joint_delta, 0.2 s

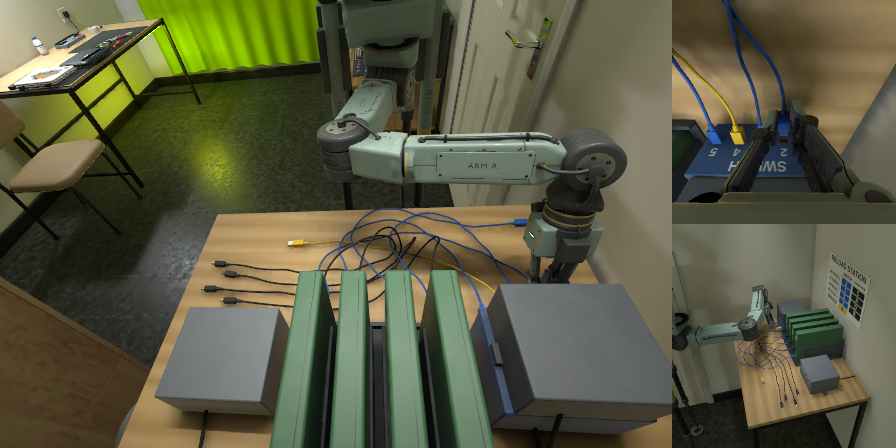R joints 28 96 -83 97 82 -93 75, 781 178 56, 26 -3 -96, 12 99 0, 14. Torso joints 585. Camera 1054 -142 592, -67 -5 -74, 5 99 -11

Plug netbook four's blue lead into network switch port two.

R497500500494500500497486
